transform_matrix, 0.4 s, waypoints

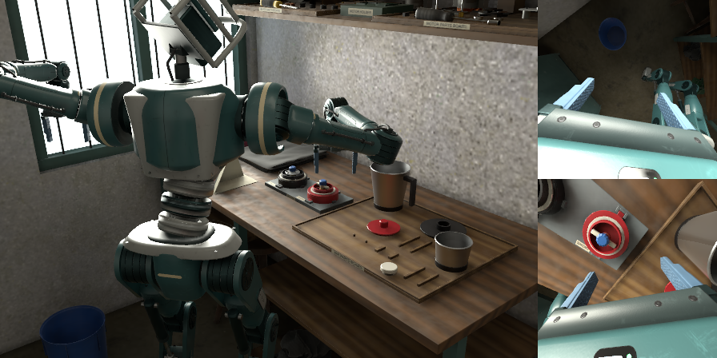R 437 -334 138, 1 0 -100, 15 -99 0, 110. L 195 476 285, -1 0 -100, 17 -99 0, 110. Base. Camera -1211 -536 779, 90 23 -38, 24 -97 -3
right matrix: 0.988 0.152 0.006 0.437 0.152 -0.988 0.002 -0.334 0.006 -0.001 -1.000 0.138; gripper: 0.110
left matrix: 0.985 0.171 -0.007 0.195 0.171 -0.985 0.003 0.476 -0.006 -0.004 -1.000 0.285; gripper: 0.110
base: 0.000 0.000 0.000

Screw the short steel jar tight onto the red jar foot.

right matrix: 0.953 0.303 -0.003 0.346 0.303 -0.953 0.005 -0.434 -0.001 -0.005 -1.000 0.173
